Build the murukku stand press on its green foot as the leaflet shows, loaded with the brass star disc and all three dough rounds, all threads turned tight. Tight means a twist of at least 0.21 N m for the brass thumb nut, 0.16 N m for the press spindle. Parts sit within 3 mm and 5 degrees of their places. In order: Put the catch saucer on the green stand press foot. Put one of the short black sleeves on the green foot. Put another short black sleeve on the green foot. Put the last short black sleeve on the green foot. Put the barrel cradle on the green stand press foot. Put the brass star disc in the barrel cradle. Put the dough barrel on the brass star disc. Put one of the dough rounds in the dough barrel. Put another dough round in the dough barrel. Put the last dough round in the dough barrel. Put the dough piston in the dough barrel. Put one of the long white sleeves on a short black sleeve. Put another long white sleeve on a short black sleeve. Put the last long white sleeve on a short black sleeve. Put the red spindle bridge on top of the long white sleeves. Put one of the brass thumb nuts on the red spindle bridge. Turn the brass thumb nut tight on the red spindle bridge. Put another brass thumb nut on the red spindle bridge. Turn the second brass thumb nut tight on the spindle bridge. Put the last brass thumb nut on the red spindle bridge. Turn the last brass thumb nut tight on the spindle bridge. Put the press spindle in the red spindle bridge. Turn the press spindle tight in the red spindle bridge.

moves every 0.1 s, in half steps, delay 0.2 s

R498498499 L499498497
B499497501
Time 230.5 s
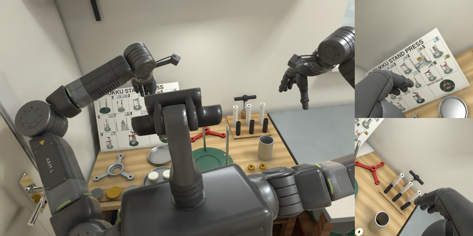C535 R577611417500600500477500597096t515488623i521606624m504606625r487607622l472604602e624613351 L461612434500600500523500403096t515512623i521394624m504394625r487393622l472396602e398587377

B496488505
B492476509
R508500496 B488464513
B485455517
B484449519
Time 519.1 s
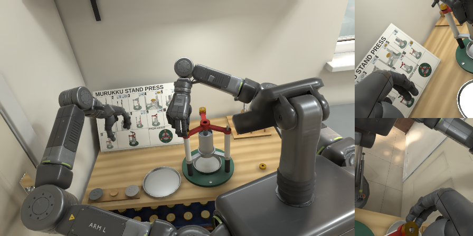C535 R488640423501600500449501414020t514530624i524565625m506564624r490540563l479539557e570616425 L430634422500600500453500412059t515490624i524416625m507416625r490459566l479461560e414615331

R503496497499612502500m500489496r500500497l500500498
R503498497499608502500t505520493r500501497l500500498e564446497
R503498497499604502500t505519493m500490496l500500498
R503496497501602503500
R501496496502602501500t504519494m500491497r500501498l500501498
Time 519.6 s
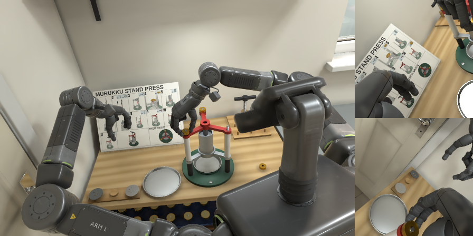C535 R489640423501600499400501504019t514530624i524565625m506564625r490540558l479540553e590605426 L430634422500600500453500412059t515490624i524416625m507416625r490459566l479461560e414615331

R501498496502606501500e471424466
R501498496500612500500i498489497r500501499
R501498496502616501500t504519494m499492497r499501499l500501499e423436453
R499498497502618501500t504518494r499502499
R498496499502618501500t502509498i499495499m500496499r500501500e398464445
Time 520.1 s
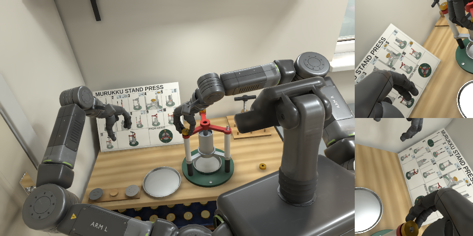C535 R489640423500600499437501578020t515530624i524565625m506563625r490542556l478541551e581588418 L430634422500600500453500412059t515490624i524416625m507416625r490459566l479461560e414615331

R500496500502618501500t500501500i501500500m501500500r501499501l500499501e394498456
R500496500503594499500t501500500i500501500m501501500e413526477
R501498498503550499500t501500500i500502500m500502500r500499500
Rt501499500i500503500m500502500
Rt501498500i500504500m500503500
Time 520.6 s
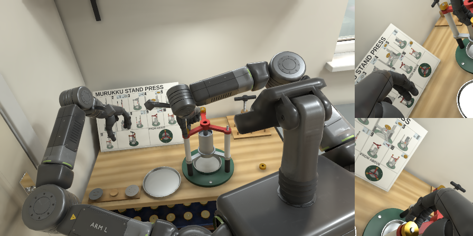C535 R488640423500600500524500597023t514527625i524565626m507565625r491541557l478541552e561587410 L429634422500600500453500412059t515490624i524416625m507416625r490459566l479461560e414615331

Rt501496500i500504500m500505500r500500503l501499502
Rr500499504l501499503
Rt500498500m500502500
R502498501499476502500r500499505l501499505
R500498500497432501500
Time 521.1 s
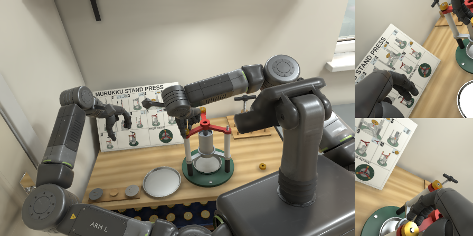C535 R489640423500600501527499596032t515523625i524570626m506570625r490541560l478540554e560587410 L430634422500600500453500412059t515490624i524416625m507416625r490459566l479461560e414615331

R502498501498398499500r500500504e582514545
R504498499500386500500l500500502
R505498497499384502500r500500502e593536546
R503498497499384502500
R503498499499388502500
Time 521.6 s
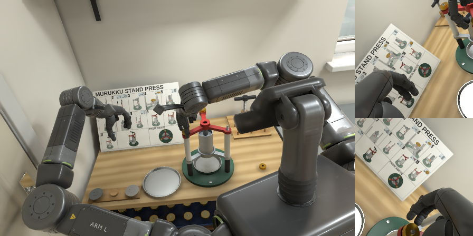C535 R488640423501600500457501590033t515523625i524571626m506570625r490540565l479539559e579592420 L430634422500600500453500412059t515490624i524416625m507416625r490459566l479461560e414615331

R504498499499394502500
R504498499499398502500e524562524
R503498499499400502500 Le501494498
R503498499499400502500e474570515
R503498499499396502500
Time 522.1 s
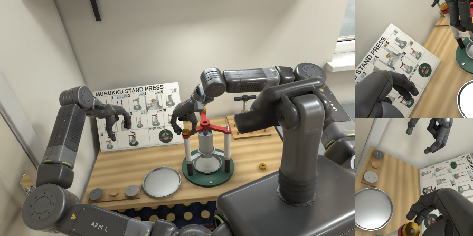C535 R489640423501600500401501516033t515523625i524571626m506570625r490540566l479539559e589607427 L430634422500600500453500412059t515490624i524416625m507416625r490459566l479461560e414615331

R504500499500394500500t500502500i499498500m500498500
R504498501500388500500t500506500i499494500m500495500
R504500499500388500500i500494500
R503498497500422500500t500503499i500498499m500499499
R503498497500466500500t500512497i499494498m500495498r500501498l500501498
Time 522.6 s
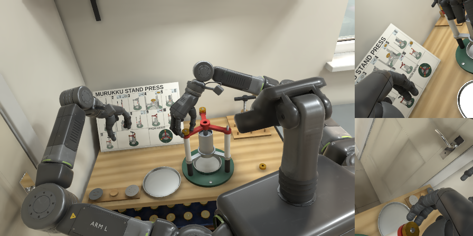C535 R489640423500600500429500429026t515526625i523567626m506567625r490540566l479539559e571618425 L429634422500600500453500412059t515490624i524416625m507416625r490459566l479461560e414615331

Rt501521493i499491497m499491496r500500497l501500497
R504498499t502530489i498486496m499487495l501500497
Rt502531487i498485495m499486494r500500497l501500497
R501498498502502501500t502528488m500485494r500500497
R501498498502536501500t502531487i498485495m500484494r500500497l500500498e534494513
